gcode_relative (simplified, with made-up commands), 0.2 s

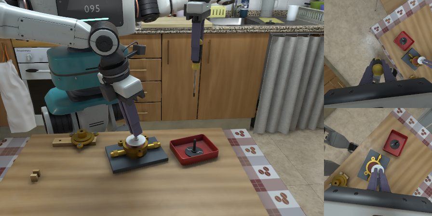R 444 -2 114, -3 25 -97, 99 15 1, 7. L 325 278 251, 0 0 -100, 64 -77 0, 28. Base. Camera 1007 -245 484, -77 45 -45, 50 87 0

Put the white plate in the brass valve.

T1 G91 G1 X-15.1 Y5.3 Z-6.3 A0.2 B0.2 C0.9 S6.9
T2 G91 G1 X0.0 Y0.0 Z0.0 A0.0 B0.0 C0.0 S0.0
